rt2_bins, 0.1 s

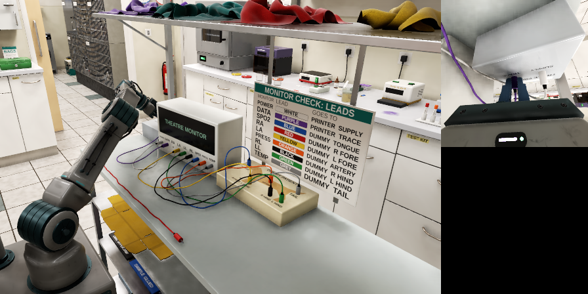R 649 438 949, 70 -19 -69, 25 97 -1, 12. Base. Camera -21 -827 1437, 56 72 -40, 79 -61 1

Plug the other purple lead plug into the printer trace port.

0 129 129 127 128 128 128 205 128 128 128
